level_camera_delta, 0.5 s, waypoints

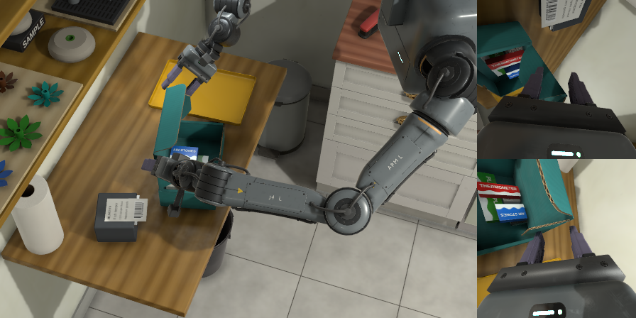R -155 1444 1346, -64 62 -45, -75 -64 19, 51. L -184 1443 1081, -53 63 57, -77 -63 -2, 51. Base. Camera 1620, 1 79 61, 100 -1 0

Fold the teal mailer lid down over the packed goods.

R543538483515479507501 L547535512483527517500 B500500500
